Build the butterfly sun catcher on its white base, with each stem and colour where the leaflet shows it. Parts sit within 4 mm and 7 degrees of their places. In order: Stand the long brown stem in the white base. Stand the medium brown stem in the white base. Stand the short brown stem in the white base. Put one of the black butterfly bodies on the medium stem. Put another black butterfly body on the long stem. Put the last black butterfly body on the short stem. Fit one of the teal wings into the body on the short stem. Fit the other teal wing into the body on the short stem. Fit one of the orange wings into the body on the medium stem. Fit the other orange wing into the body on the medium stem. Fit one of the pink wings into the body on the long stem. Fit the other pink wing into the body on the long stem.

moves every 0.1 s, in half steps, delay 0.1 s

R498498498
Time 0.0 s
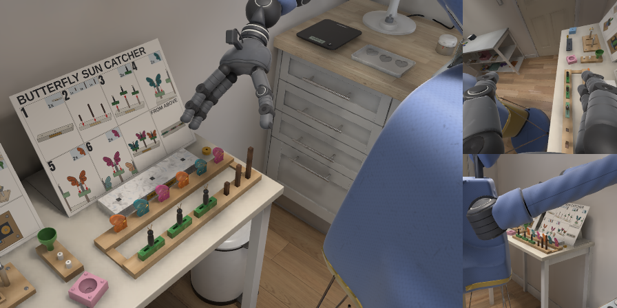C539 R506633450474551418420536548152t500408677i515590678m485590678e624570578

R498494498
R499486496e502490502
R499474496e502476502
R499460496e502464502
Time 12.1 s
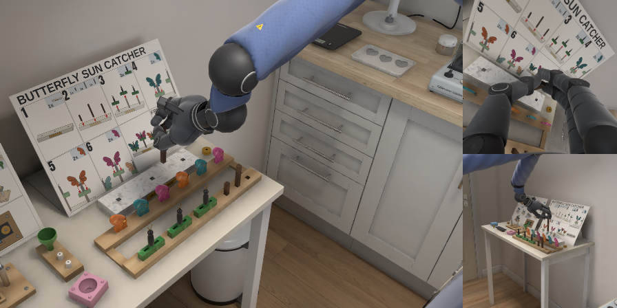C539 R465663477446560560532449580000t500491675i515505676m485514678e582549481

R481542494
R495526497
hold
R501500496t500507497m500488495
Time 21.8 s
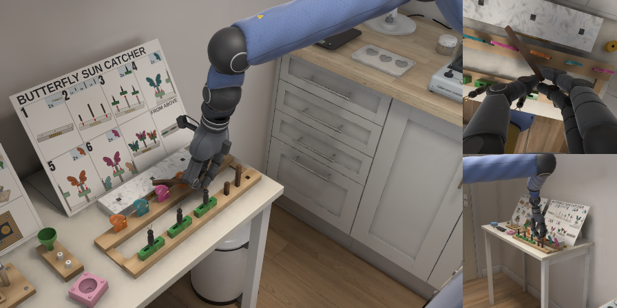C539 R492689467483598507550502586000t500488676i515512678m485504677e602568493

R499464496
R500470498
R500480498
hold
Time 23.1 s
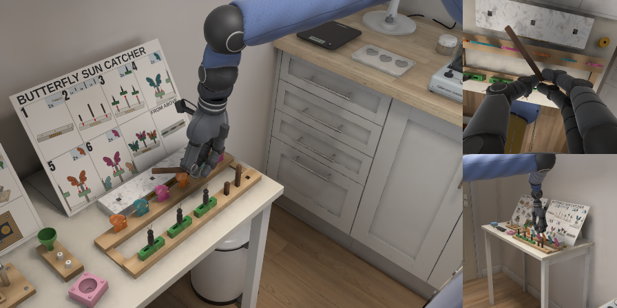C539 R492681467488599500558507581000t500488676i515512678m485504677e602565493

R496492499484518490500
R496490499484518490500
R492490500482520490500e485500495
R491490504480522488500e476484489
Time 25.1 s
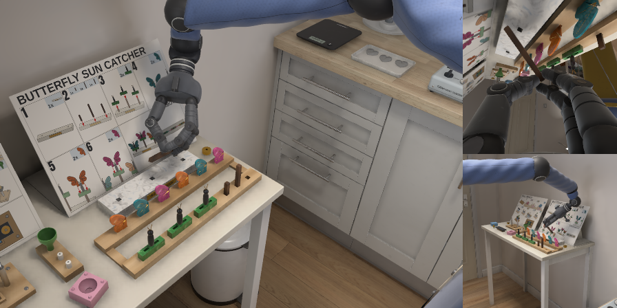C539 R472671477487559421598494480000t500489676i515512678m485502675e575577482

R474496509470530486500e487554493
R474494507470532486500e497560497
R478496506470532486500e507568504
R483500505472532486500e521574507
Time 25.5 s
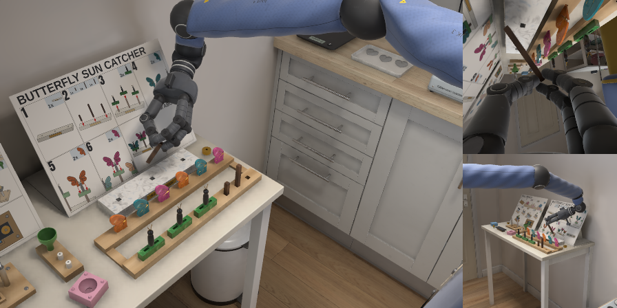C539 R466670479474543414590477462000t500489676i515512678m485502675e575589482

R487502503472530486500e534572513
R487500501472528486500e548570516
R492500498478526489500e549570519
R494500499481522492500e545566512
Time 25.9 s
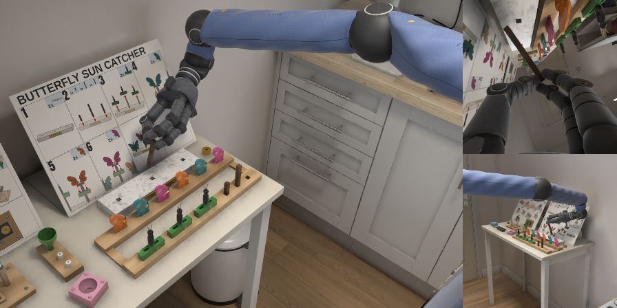C539 R463671480461531413577460451000t500489676i515512678m485502675e586603486

R497498497485518493500
R497502495487514493500
R497498495489514496500t500507497i500490496m500499499
R498500498489512496500t500503499i500492497m500502501
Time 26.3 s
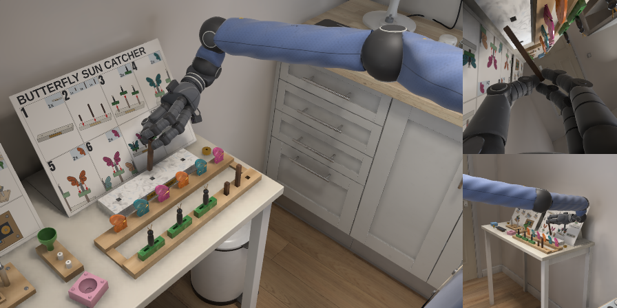C539 R462671481452524416569451447000t500489676i515512678m485502675e594615488

R501500496491510496500i500493497
R499500494493508496500t500503499m500502501
R499502496493508496500i500494498
R499498496492508498500
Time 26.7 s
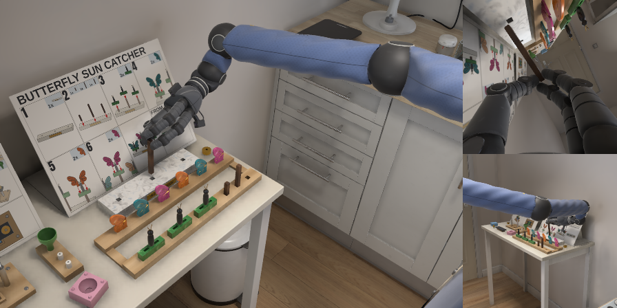C539 R462671481448521417564446446000t500488676i515512678m485504676e599622488

R501500494492508498500
R501498496493508496500
R501500496493508496500
R499498496495506497500
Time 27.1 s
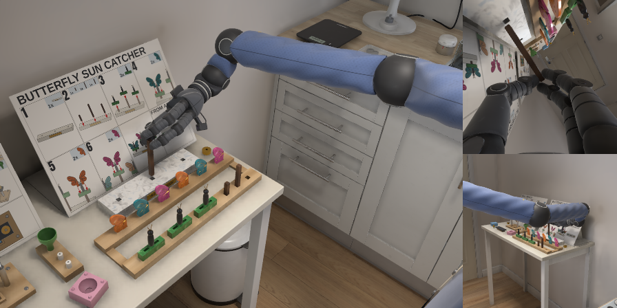C539 R462671481443518419560441445000t500488676i515512678m485505676e603629487

R501500496496504499500
hold
hold
hold
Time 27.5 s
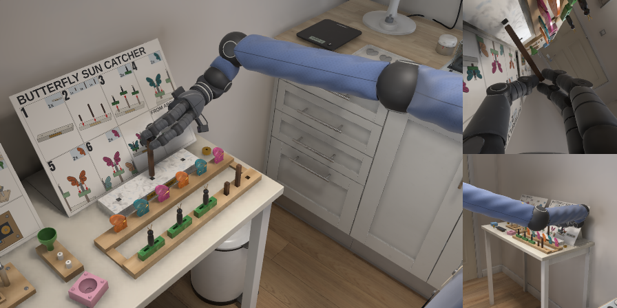C539 R462671481442516420559440445000t500488676i515512678m485505676e605631487

hold
hold
R500496492
hold
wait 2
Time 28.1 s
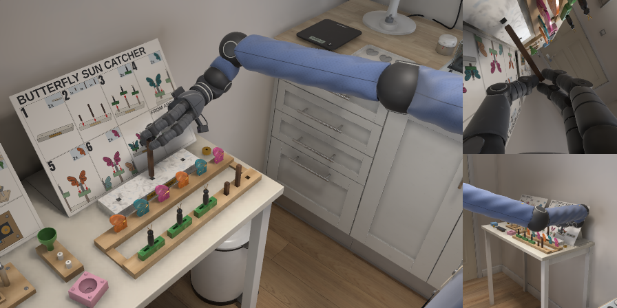C539 R462671481442516420559440445000t500488676i515512678m485505676e605632487

R501502496
R501504496500500498500
R501506496
R499506496
R499506496
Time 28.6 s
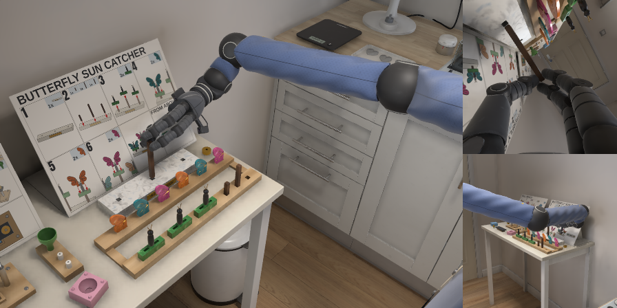C539 R462673481442517420558440445000t500488676i515512678m485505676e605632487

R501504496
R501502496
R501504496
R501506496i500492497m500499500
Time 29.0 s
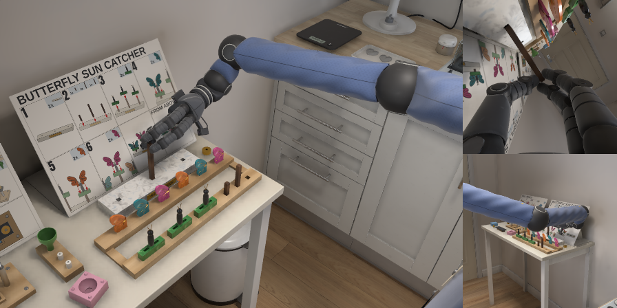C539 R462674481442517420558440445000t500488676i515512678m485505676e604632486

R501496496t500505498i500491496m500498499
hold
hold
R499496496
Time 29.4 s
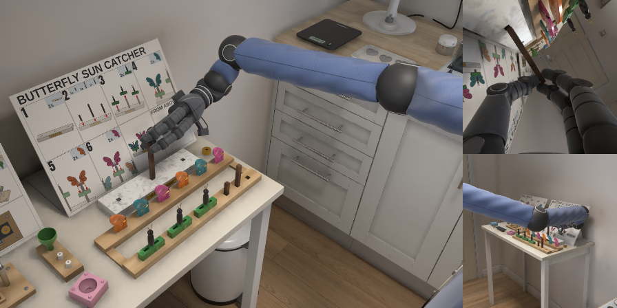C539 R462674481442517420558440445000t500488676i515512678m485504676e605632486

hold
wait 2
R498498498
hold
R498500498
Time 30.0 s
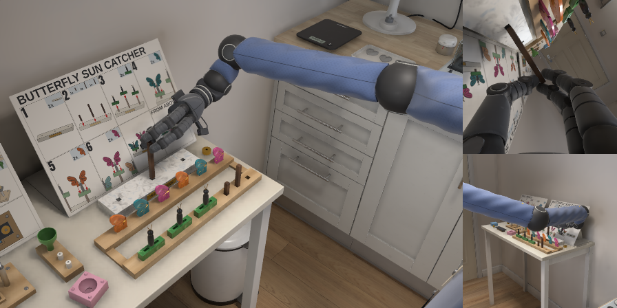C539 R462674481442517420558440445000t500488676i515512678m485504676e604632486

R498500498
hold
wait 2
R501498496
R501500496
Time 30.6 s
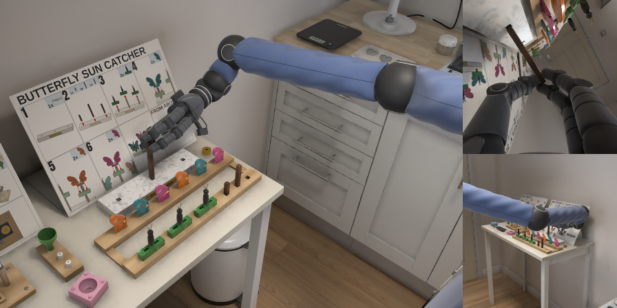C539 R462674481442517420558440445000t500488676i515512678m485504676e604632486

R501502496
R501504496
R501504496
R501504496
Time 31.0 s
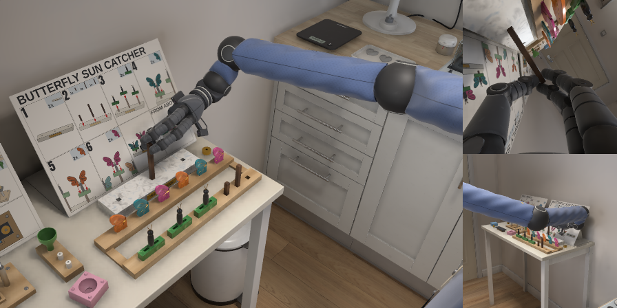C539 R462675481442517420558440445000t500488676i515512678m485504676e603632486

R501506494
R501508494502500502500
R501508494
R501508494502500502500
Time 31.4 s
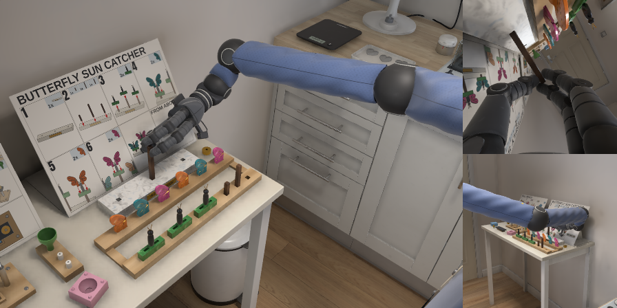C539 R462677481442517420559441445000t500488676i515512678m485504676e603633486

R501508494
R501508496502500500500
R501504496
R499500496
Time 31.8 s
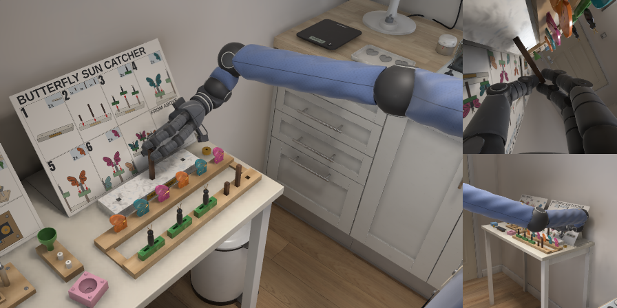C539 R462679481442517420559442444000t500488676i515512678m485504676e603633486

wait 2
R501498496
Rt500503499i500496499
R501496496t500499500i500499500m500499500
Rt500498500i500501500m500502500
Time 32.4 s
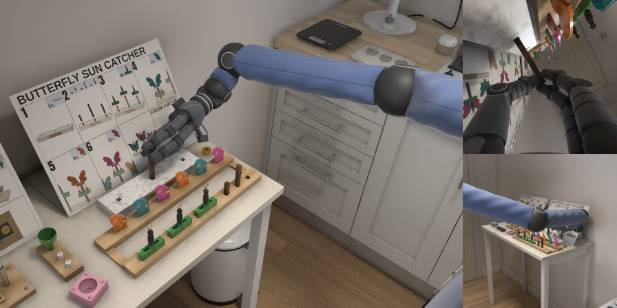C539 R462679481442517420559442444000t500488676i515512678m485504676e604633486

Rt500497500i500503499m500503500
Rt500497499i500504499m500505500
Rt500492500i500508500m500512501
R504494501m500513501
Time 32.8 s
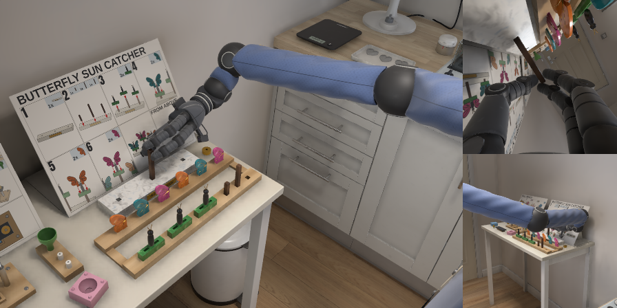C539 R462679481442517420559442444004t500484676i515515678m485507676e604633486

R510490510m500511502
R512488513504500501500i500501500
R510488508507500504500m500504501
R507488504516498510500
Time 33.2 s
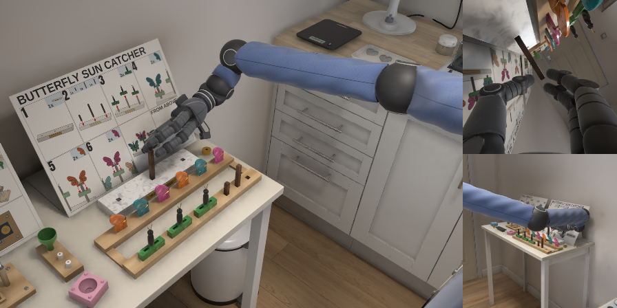C539 R464678484442518421559443443019t500478676i515521678m485519678e606631487

R506486499527498516500
R509484498539498520500
R515484497546500524500
R524482495555498530500
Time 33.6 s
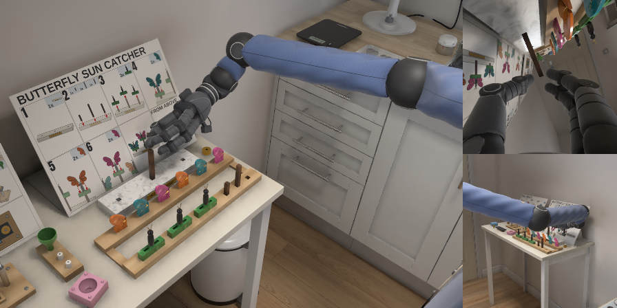C539 R466676484440528425566465434020t500478676i515521678m485521678e616629491

R534484493564498536500
R545482489571498542500
R558486486575498542500
R565488481576496539500
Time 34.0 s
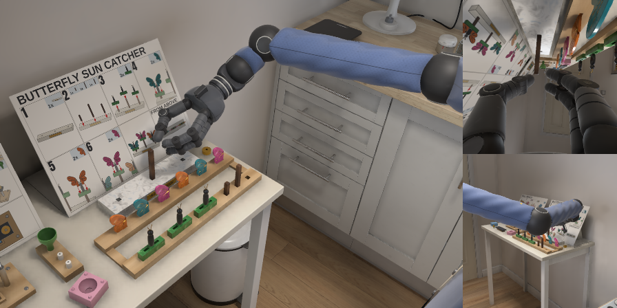C539 R474673483431543442570518431020t500478676i515521678m485521678e641628495

R568492480576492535500
R559492480578486527500
R551494482581480515500
R543494482582478507500
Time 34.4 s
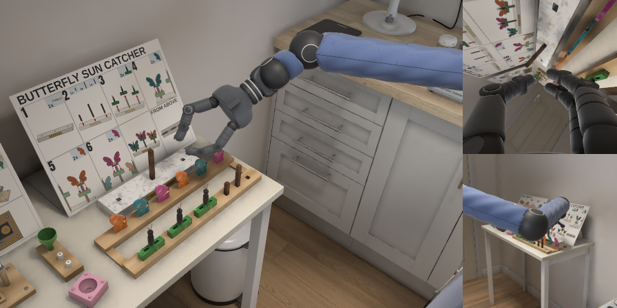C539 R487672480424554465565566462020t500478676i515521678m485521678e662621496

R540494484583476505500
R542494484583478505500
R543494482583478505500
R547496481582476501500
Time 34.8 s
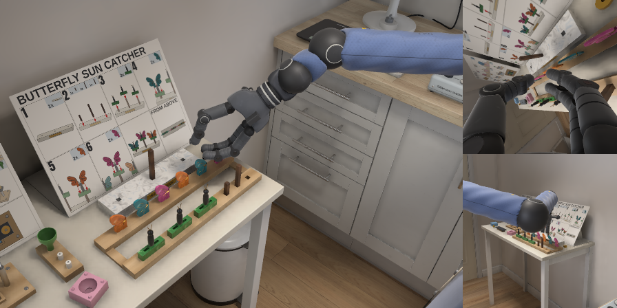C539 R497672478425565494562574525020t500478676i515521678m485521678e669612497

R551498480579474492500
R558498479577472484500
R558500478575470473500
R554504479573472466500
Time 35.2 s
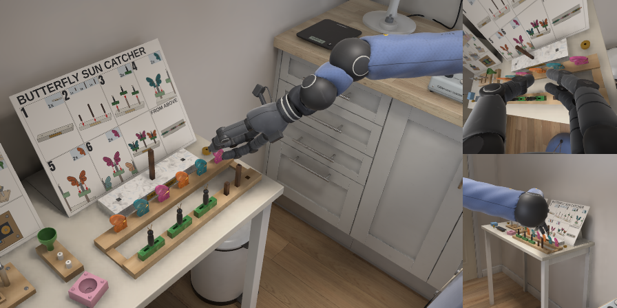C539 R510672474431570518557539572020t500478676i515521678m485521678e671604498

R545508481571472464500e439446516
R534512485566474467500e430454512
R523512487559478472500
R514512491551482474500
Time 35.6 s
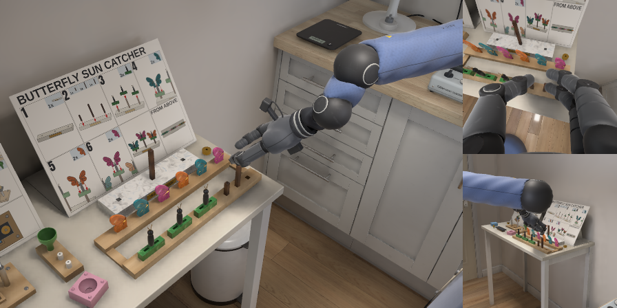C539 R518674472440571537546492589020t500478676i515521678m485521678e659596501

R508512493544486477500
R503512495537488481500
R501512494528492485500
R499508496519496490500
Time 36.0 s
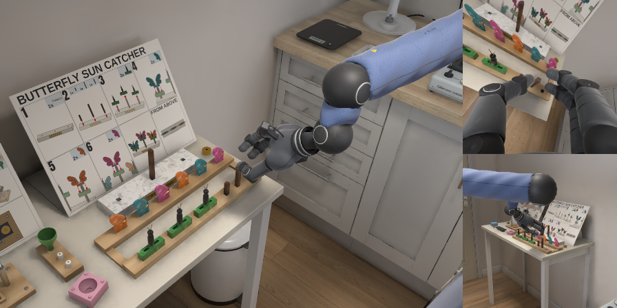C539 R520677472444565551532460586020t500478676i515521678m485521678e645593501

hold
hold
R499498496
hold
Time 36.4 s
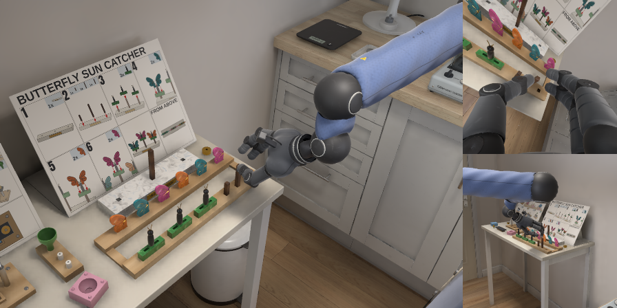C539 R520678472446564554530454584020t500478676i515521678m485521678e640592501

hold
R494506499
R489516504
R484526509
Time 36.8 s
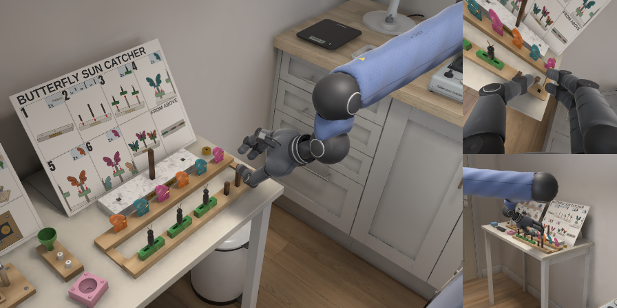C539 R519679472446564554530454584020t500478676i515521678m485521678e640594501

R481532510t500504500i500496500m500497500
R484528509t500505500i500495500m500496500
R489518506502498502500i500495500m500496500
R493508503t500505500i500495500m500496500
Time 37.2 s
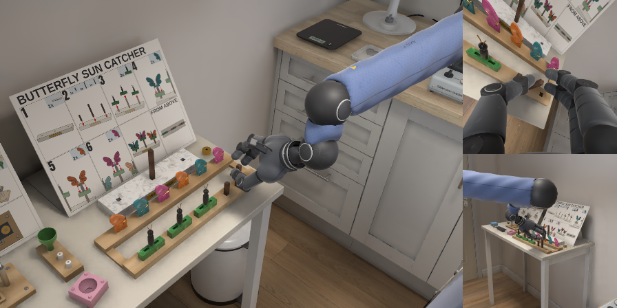C539 R515685475446564554530454584013t500482676i515517678m485518678e642600501

Rt500505500i500495500m500496500
R499496496500500500500i500495500m500496500
R499496494t500505500i500495500m500496500
Rt500505500i500495500m500495500
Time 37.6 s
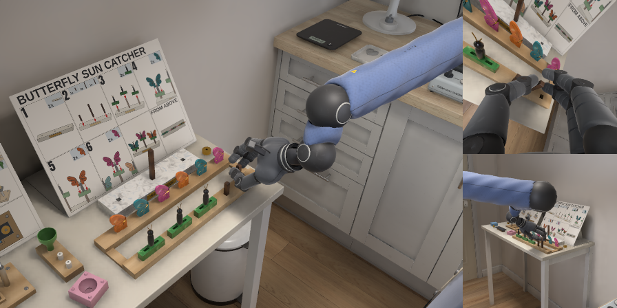C539 R515686476446564555530454584003t500487676i515512678m485514678e643601501

Rt500501499i500499499m500499499
Rt500504497i500497498m500495498
R501494496t500508495i500495497m500492496
R499484496t500510495i500494497m500491496
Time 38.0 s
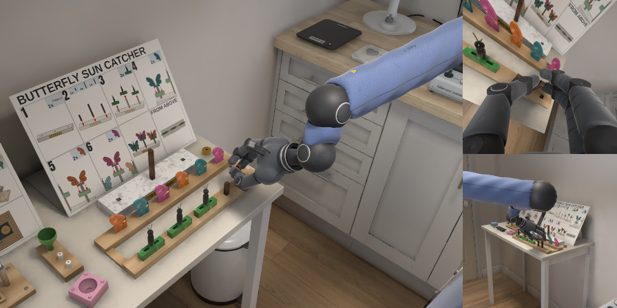C539 R515686475446564555530454584000t500489676i515508677m485514678e643600501

R499472496t500508497i500495498
R497458497
R489446502
R466438515502502498500m500490496
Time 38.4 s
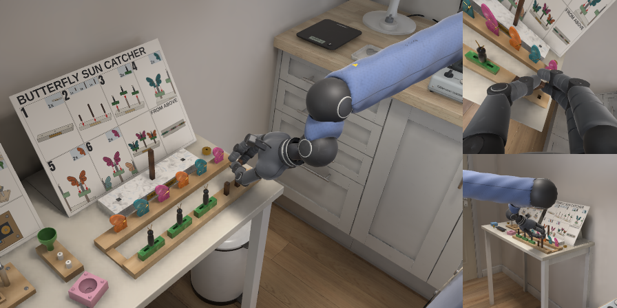C539 R515680476445564554530454584000t500491675i515504675m485513678e641595501

R440438530503502497500
R418456540503502495500e443466498
R408476548e450484494
R404492549504502499500
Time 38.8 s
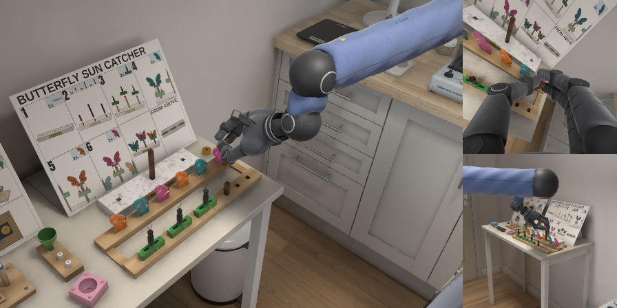C539 R501670483447564556529452583000t500490675i515504675m485513678e629588500

R406502549
R418522542502500498500
R433538535504500499500
R459540518
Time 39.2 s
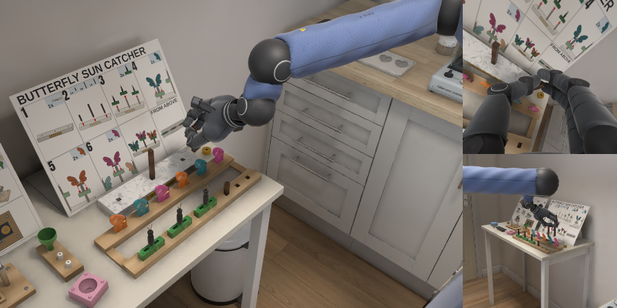C539 R482673494449564557530450582000t500490675i515504675m485513678e618591498

R483534505502500500500
R496518499
R501504496
hold
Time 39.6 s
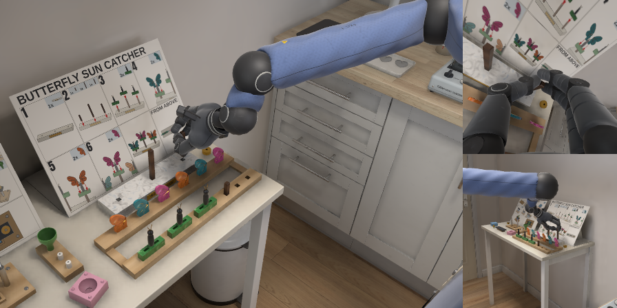C539 R479679496449563558530449581000t500490675i515504675m485513678e617594498

hold
R499502496
R499506496
R499506496500500502500
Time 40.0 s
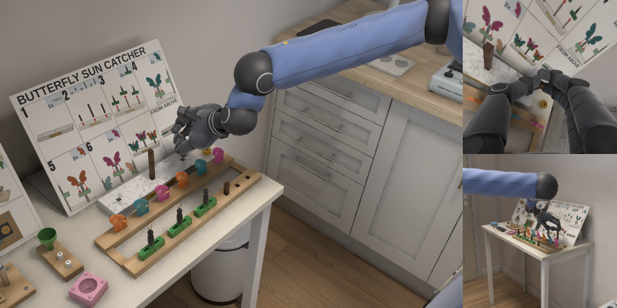C539 R479679496449563558530449581000t500490675i515504675m485513678e617594498

R498504498
R498502498
hold
hold
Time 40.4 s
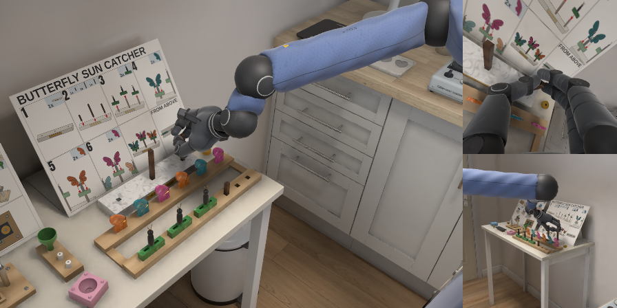C539 R478681496449563558530450581000t500491675i515504675m485513677e617595498

hold
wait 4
R500498498
R500500498
R500502498
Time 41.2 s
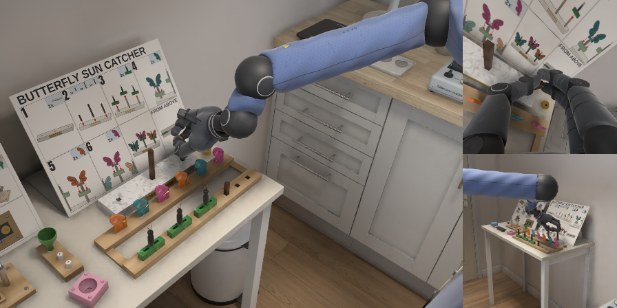C539 R479681496449563558530450581000t500491675i515504675m485513677e618595498

R500504498
R498504498
R498504498498500500500
R498506498
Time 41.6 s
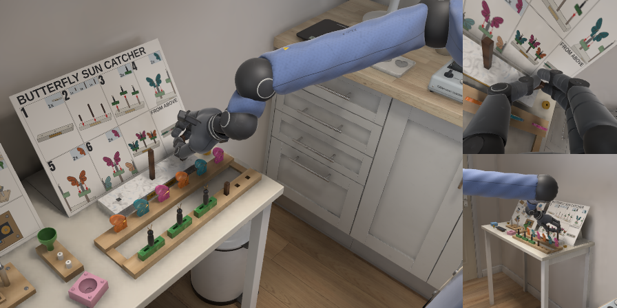C539 R479682496449564558530450581000t500491675i515504675m485513677e618596498

R500508498e498488500
R500508498e494476501
R498506498e492476500
R500508498498500500500e497488497
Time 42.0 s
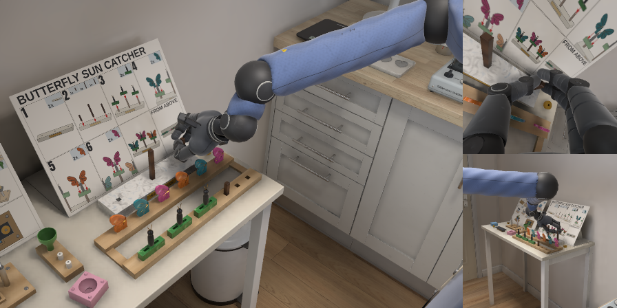C539 R478685496449564558530451582000t500491675i515504675m485513677e616592498

R500508498
hold
R501502496
hold
